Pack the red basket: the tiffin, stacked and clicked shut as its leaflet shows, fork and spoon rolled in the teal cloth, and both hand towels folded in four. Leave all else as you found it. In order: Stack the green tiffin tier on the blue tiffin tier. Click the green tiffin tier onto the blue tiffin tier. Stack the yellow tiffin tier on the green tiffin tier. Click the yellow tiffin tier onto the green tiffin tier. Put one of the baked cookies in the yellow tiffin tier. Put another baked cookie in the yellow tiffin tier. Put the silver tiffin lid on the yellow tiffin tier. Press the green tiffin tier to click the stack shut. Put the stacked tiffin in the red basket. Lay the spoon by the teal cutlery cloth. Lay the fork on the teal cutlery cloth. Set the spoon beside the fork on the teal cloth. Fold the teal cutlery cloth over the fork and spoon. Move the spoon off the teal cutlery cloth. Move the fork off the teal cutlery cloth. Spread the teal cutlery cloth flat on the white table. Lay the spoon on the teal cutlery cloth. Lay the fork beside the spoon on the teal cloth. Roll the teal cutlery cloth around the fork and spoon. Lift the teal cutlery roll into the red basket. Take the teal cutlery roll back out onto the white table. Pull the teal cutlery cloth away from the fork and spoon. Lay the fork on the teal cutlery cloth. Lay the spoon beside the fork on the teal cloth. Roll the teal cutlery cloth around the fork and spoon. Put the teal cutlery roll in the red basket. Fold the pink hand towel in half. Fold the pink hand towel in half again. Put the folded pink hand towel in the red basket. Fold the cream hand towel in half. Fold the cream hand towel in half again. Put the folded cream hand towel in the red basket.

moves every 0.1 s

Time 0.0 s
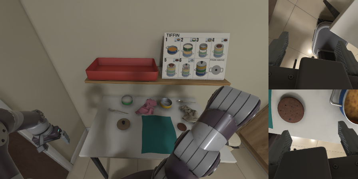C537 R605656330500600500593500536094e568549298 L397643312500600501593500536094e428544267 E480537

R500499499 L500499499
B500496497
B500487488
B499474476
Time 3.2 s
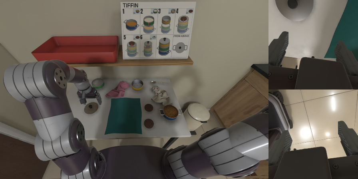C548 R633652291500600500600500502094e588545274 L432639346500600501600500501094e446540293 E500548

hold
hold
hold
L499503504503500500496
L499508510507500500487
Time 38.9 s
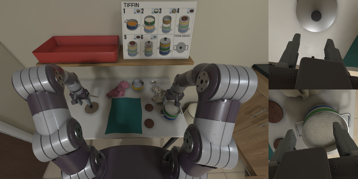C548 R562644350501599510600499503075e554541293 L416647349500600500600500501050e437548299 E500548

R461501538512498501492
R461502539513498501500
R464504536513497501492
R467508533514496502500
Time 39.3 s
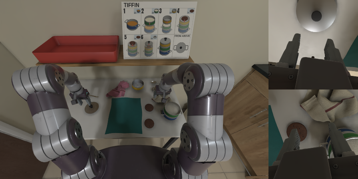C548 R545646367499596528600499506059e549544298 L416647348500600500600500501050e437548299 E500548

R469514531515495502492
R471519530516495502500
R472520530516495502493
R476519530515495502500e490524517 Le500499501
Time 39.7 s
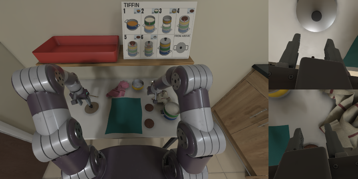C548 R535653378495589545599499512044e544550305 L416647348501600500600499501050e437547299 E500548

R479516530513495502495
R483513529510497502500
R488510528508498502497
R493506523506499501500
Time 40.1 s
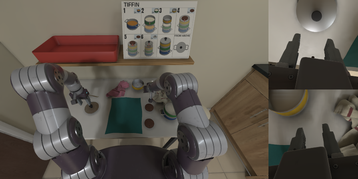C548 R527658392490581558599500517036e541561310 L416647348501600500600499501050e437547299 E500548

R496504517504499501500
R499501509
hold
R501499500501500500500
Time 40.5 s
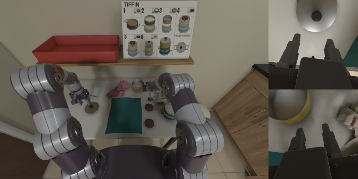C548 R526659395490579560598500517036e541564312 L416647348501600500600499501050e437547299 E500548

hold
hold
R499498506500500500497
R497495514500500500493
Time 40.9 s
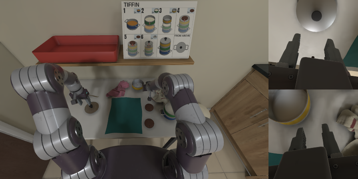C548 R526659397490579560598500517029e541565313 L416647348501600500600499501050e437547299 E500548

R496493522
R496493527501500500500e496498524 Le500501501
R496495528e496502524 Le500502501
R497498526501500500496
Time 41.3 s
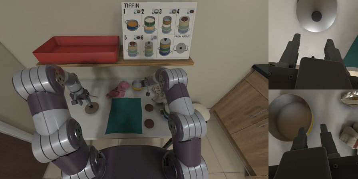C548 R524658406490579560599499517029e539565321 L416648348501600500600499501050e437548299 E500548

R497499525
R497500523
R498500518
R499501513
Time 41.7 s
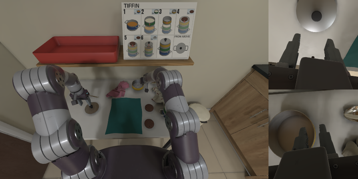C548 R522659417490579560598499517025e538571326 L416648348501600500600499501050e437548299 E500548

R500502508
R500505504
R501509502
R500510501
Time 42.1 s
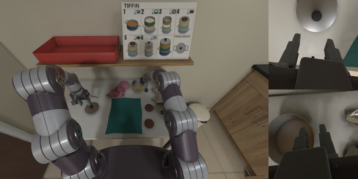C548 R522662419490579561598499517025e538575329 L416648348501600500600499501050e437548299 E500548

R500509500
R500507500
R501503500
hold
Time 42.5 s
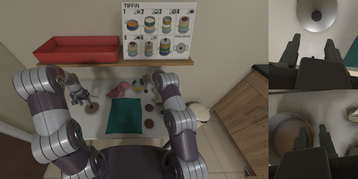C548 R522664419490579561598499517025e538577330 L416648348501600500600499501050e437548299 E500548

hold
hold
R500499499500501500487
hold
hold
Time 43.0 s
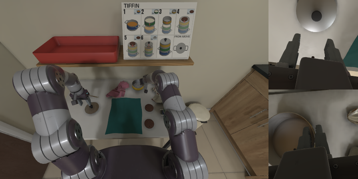C548 R521665419490579561599499516012e537577330 L416648348501600500600499501050e437548299 E500548

hold
R501499499500500500488
hold
hold
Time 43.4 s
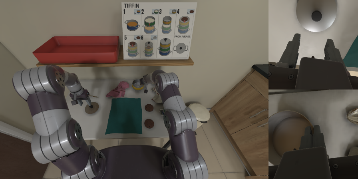C548 R522664419490579561599499516005e537577330 L416648348501600500600499501050e437548299 E500548

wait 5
R500496499
R501492498
R501488497
R501487495
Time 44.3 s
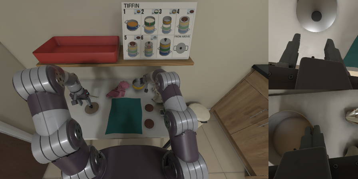C548 R522661419491579561599499516005e538575329 L416648348501600500600499501050e437548299 E500548

R501490488
R502493481
R503495469
R503496460e503483476 Le500500501
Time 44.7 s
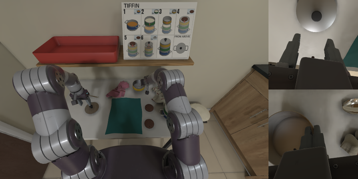C548 R523659409490579561599499517005e538569324 L416648348501600500600499501050e437548298 E500548

R504496454500500501500
R504496453
R507494455499503500500
R509491458499506500500
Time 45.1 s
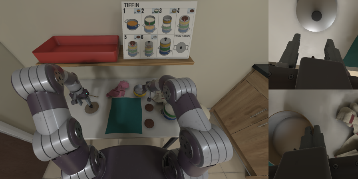C548 R525656393491578561599499515005e541565307 L416647348501600500600499501050e437547299 E500548

R512485461499508500500
R514479462499509500500
R516474463499509500500e507482459
R518473463499509500500e506470469 Le499499502
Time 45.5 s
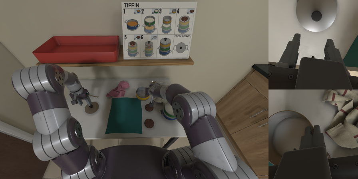C548 R531649378498579562600500503005e544562288 L416647348501600500600499501050e437547299 E500548

R519476464499510500500e505464476
R520480465499510500500e505465480
R520484466500510500500e504469481
R521487466500510500500e504472483 Le500501500
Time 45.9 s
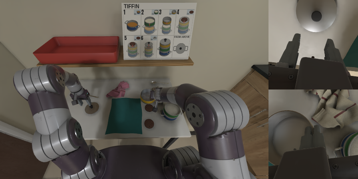C548 R540641362507579561599500488005e546549278 L416649349501600500600499501050e437548300 E500548

R522489466500510500500
R522490467499509500500
R523492468499509500500
R524494469500510500500
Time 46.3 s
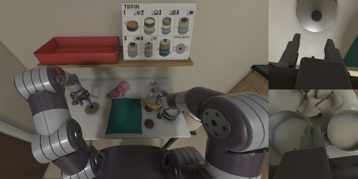C548 R548638350514579560597500477005e548541270 L416649349501600500600499501050e437549300 E500548

R520496475500508500500
R515497482500506500500
R509498490
hold
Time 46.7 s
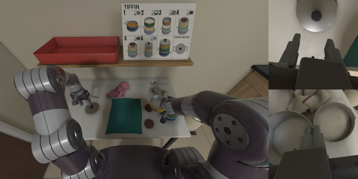C548 R555637342519579559595500469005e549537265 L416649349501600500600499501050e437549300 E500548

hold
hold
R508499498500502500500
R517499496500504500500
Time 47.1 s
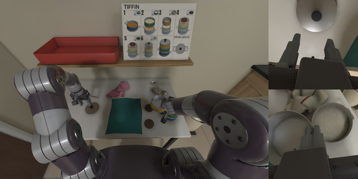C548 R556637342520579558595500468005e549537265 L416649349501600500600499501050e437549300 E500548

R525499493499506499500
R531499492499507499500
R531500492499508499500
R528499493500508499500
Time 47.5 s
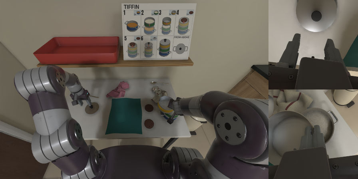C548 R568637340525580555591499460005e550537264 L416649349501600500600499501050e437549300 E500548

R525500494499507499500
R522500496499506499500
R518502497500505499500
R515503497501504500500
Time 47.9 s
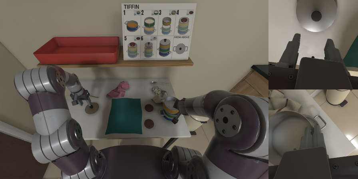C548 R578638338531580552587497451005e551537266 L416649349501600500600499501050e437549300 E500548

R511503497
R507502498500501500500
hold
R501500499
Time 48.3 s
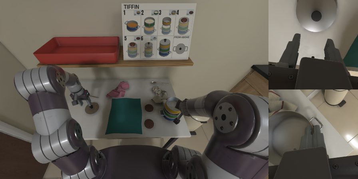C548 R580639338532580551586497450005e551538267 L416649349501600500600499501050e437549300 E500548

hold
hold
hold
R500500499
R500501499
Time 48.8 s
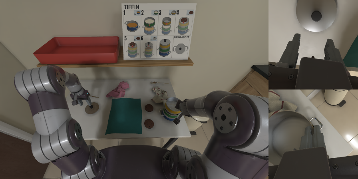C548 R580639338532580551586497450005e551538267 L416649349501600500600499501050e437549300 E500548

R500502499
R500502499
R500502499
R500502499
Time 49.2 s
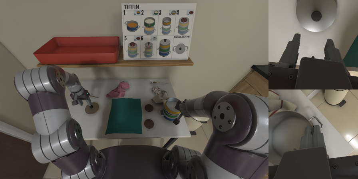C548 R580640338532580551586497450005e551539268 L416649349501600500600499501050e437549300 E500548

R501502499
R501502499
R500502499
R500502499
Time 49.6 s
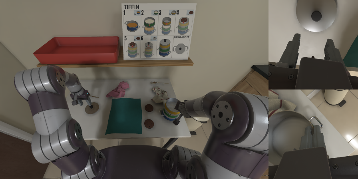C548 R580641338532580551586497450005e552539269 L416649349501600500600499501050e437549300 E500548

R500502499500500501500
R500503499
R500502499
R500499499
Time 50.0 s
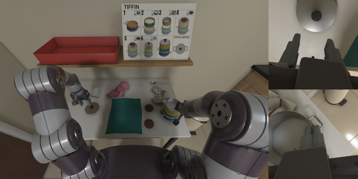C548 R580642338531580551586498450005e552540270 L416649349501600500600499501050e437549300 E500548

hold
hold
hold
hold
hold
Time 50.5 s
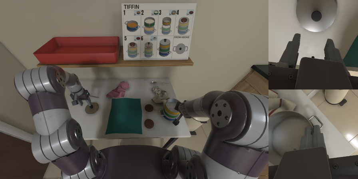C548 R580642338532580551586498450005e552540269 L416649349501600500600499501050e437549300 E500548

R500499499500500500519
hold
hold
hold
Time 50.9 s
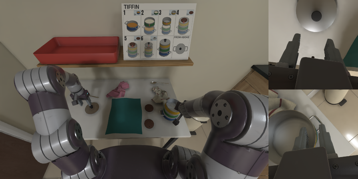C548 R580642338532580551586498450024e552540269 L416649349501600500600499501050e437549300 E500548

hold
hold
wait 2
R500494499499500501503
R500488499498500502506
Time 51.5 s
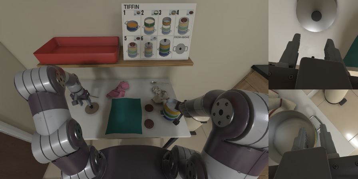C548 R580641338531581550586498450030e552539269 L416649349501600500600499501050e437549300 E500548

R500484499497499503500
R500484498496499503500
R500487499497499503500
R500493501e499498497
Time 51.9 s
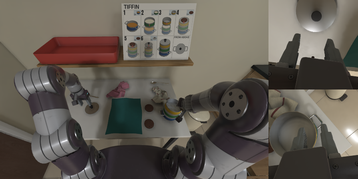C548 R580635337527584547587500451030e552532269 L416649349501600500600499501050e437549299 E500548

R500496501500500501500
hold
hold
Re496510489
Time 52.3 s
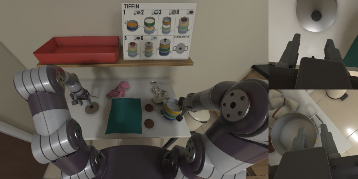C548 R580634338527584547587500451030e552532268 L416648349501600500600499501050e437549299 E500548

R501499499
R499499498498499501510e499505495
R498498499494497502500
R498497501491494504513
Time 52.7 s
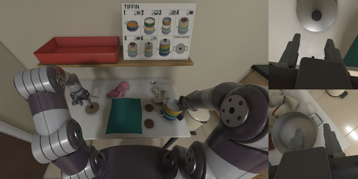C548 R579634338524587543588499453051e552533267 L416649349501600500600499501050e437549300 E500548

R496499503488493505500
R491499506487492506512
R488498507487491506500
R487499507488491506512
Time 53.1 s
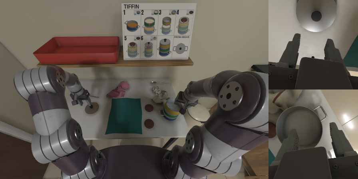C548 R575633340512595528593499465075e554532273 L416649349501600500600499501050e437549300 E500548

R488500506487492506500
R489501505487492505512
R490503505486492504500
R490505504487493504507
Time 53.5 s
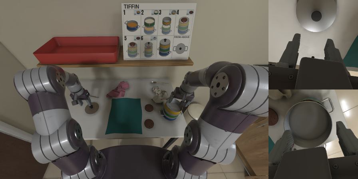C548 R571634342504599512597499474087e555535282 L416649349501600500600499501050e437549299 E500548

R492506503489495503500
R494505501493496502500
R497502500496498501500
hold
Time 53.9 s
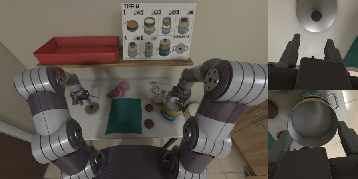C548 R568636343500600500598500480094e556537289 L416649348501600500600499501050e437549299 E500548

hold
hold
R501501499
R500503499
R500506498
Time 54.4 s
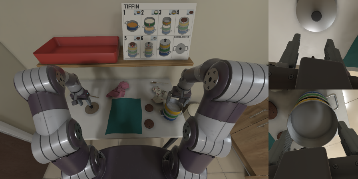C548 R568636343500600500598500480094e556537290 L416649349501600500600499501050e437549299 E500548

R500508498501500501500
R500507498
R500505498
R500502499
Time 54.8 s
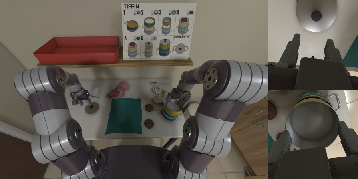C548 R568639343499600500598501480094e557538291 L416649349501600500600499501050e437549299 E500548

hold
hold
R500503500
R500506500
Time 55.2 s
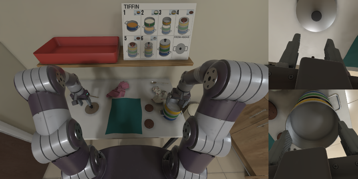C548 R568639343498600501598502480094e557538291 L416649349501600500600499501050e437549300 E500548

R501508499
R501510500
R502510500
R502511501
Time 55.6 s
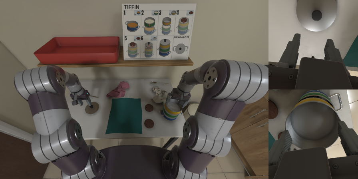C548 R568640344497600501598503481094e558538292 L416649349501600500600499501050e437549300 E500548

hold
R501512500
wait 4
R502513499
hold
hold
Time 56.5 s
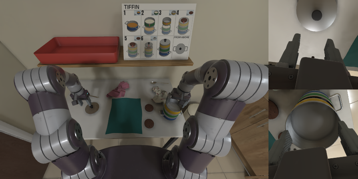C548 R568640344496600501598504481094e558538293 L416649349501600500600499501050e437549300 E500548

R501512500
hold
hold
R502513499
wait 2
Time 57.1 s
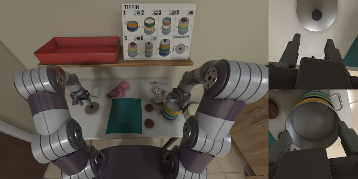C548 R568640344496600501598504481094e558538293 L416649349501600500600499501050e437549300 E500548

hold
R501510500
R501508500
R501505500
R502503500
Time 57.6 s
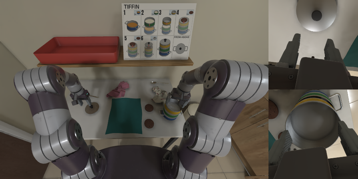C548 R568640344496600500598504481094e558538292 L416649349501600500600499501050e437549300 E500548

hold
R501503500
hold
hold
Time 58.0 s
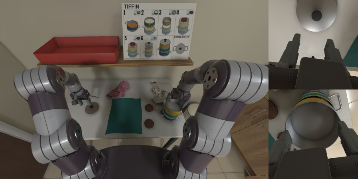C548 R568639343498600500598502480094e557538292 L416649349501600500600499501050e437549300 E500548

hold
R501503500
R502502501
hold
R502502501
